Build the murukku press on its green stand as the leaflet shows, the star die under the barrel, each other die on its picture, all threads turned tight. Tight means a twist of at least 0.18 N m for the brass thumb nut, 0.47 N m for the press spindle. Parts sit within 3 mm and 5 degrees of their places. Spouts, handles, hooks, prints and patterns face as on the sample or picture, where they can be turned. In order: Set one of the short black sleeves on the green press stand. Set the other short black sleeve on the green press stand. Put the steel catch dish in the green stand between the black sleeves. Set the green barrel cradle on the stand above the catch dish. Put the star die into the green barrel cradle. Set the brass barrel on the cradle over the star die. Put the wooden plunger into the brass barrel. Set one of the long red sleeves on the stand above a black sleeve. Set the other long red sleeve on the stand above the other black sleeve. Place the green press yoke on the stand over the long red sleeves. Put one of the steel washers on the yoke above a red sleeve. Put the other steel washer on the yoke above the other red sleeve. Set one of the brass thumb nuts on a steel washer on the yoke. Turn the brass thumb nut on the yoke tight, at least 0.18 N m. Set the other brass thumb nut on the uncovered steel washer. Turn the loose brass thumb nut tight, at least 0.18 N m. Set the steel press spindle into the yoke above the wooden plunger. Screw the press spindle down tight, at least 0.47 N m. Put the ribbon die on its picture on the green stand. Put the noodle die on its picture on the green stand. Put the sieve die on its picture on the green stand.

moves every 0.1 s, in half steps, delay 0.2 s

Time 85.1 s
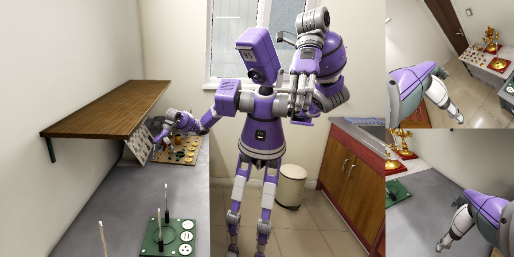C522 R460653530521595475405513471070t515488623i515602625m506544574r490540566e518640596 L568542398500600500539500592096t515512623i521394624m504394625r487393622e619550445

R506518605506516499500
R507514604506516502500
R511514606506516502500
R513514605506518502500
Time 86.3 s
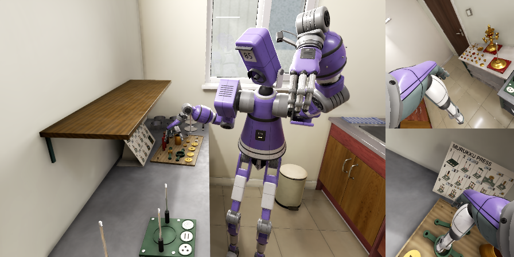C522 R470662597506598481401509513070t515488623i515603625m506544574r490540566e562634609 L568542398500600500539500592096t515512623i521394624m504394625r487393622e619550445

R531504598508520503500e539494492
R528508601508520503500e520516477
R523514602508522503500e497538464
R518522602509522501500e480546462
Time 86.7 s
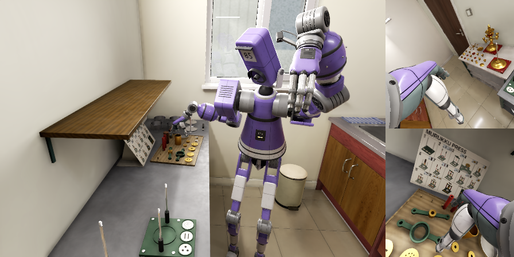C522 R477663620501599486404505529070t515488623i515603625m506544574r490540566e570633607 L568542398500600500539500592096t515512623i521394624m504394625r487393622e619550445

R514528601510520499500e463544465
R509530598510518499500e455536474
R508536599510520499500e461518490
R505538600508520498500e470500509
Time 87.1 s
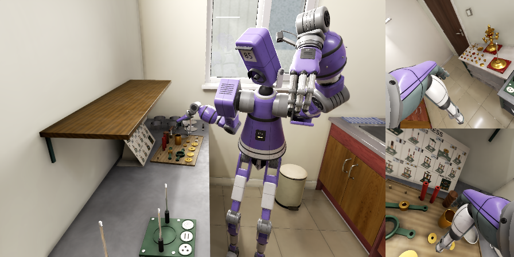C522 R480668642499600492410502543070t515488623i515603625m506544574r490540566e563642600 L568542398500600500539500592096t515512623i521394624m504394625r487393622e619550445

R503538596508520498500
R499540591510518499500
R500540582510516499500
R499534559507512500500
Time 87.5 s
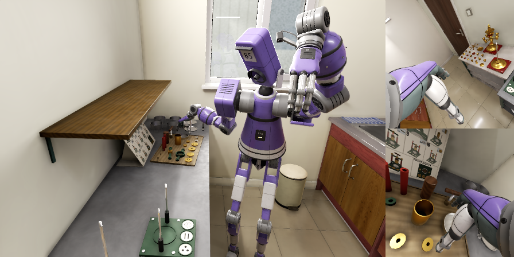C522 R481677664499600497417501556071t515488623i515603625m506544574r490540566e557641604 L568542398500600500539500592096t515512623i521394624m504394625r487393622e619550445

R497526537504508501500
R496514517
hold
hold
